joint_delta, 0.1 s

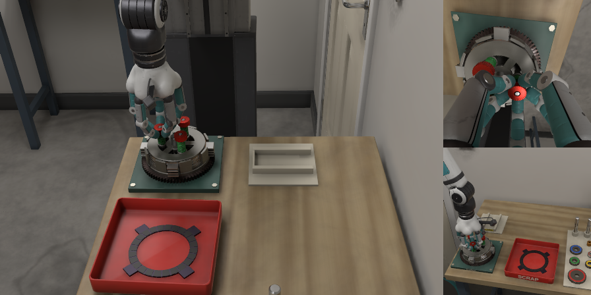R joints 6 33 124 1 23 131, 477 -40 949, 0 0 -100, -74 -67 0, 21, tips 0 -18 147, 17 -7 147, 12 14 147, -10 15 147, -17 -5 147. Torso joints 816. Base. Camera 1372 173 1562, -80 -8 -59, -7 100 -5

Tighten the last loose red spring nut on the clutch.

R501499501499499720485t500507497i491506495m492494495r504491495l510502495 B500500500
